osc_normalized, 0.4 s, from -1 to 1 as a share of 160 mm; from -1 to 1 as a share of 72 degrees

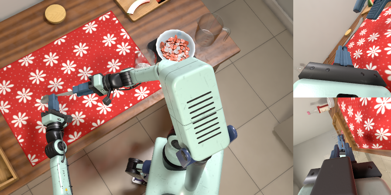R 382 -261 215, 86 31 -41, -42 -1 -91, 22. L 478 -223 178, 33 -93 -15, -58 -7 -81, 3. Camera 128 215 1658, -1 -33 -94, -98 -19 8

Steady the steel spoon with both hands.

[0.117, 0.040, -0.061, 0.000, 0.000, 0.000, 0.53, 0.000, 0.000, 0.000, 0.000, 0.000, 0.000, 0.99]
